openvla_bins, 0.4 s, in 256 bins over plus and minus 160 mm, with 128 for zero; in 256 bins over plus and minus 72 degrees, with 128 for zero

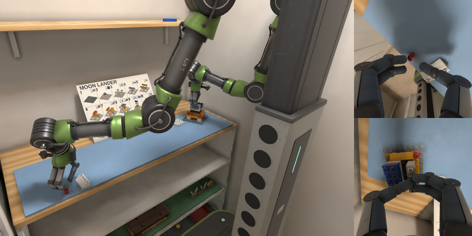R 109 -84 1335, -1 89 45, -41 41 -82, 0, tips 0 -10 129, 12 7 131, -12 7 130. L -398 241 810, -5 96 29, 16 -28 95, 23, tips 0 21 129, 12 -19 130, -12 -19 130. Base. Camera 626, 3 -90 -44

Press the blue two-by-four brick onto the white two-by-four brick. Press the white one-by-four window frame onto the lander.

128 128 128 128 128 128 0 128 128 128 128 128 128 128 128 128 128 128 128 128 128 128 47 128 128 128 128 128 128 128 128 128 128 128 128
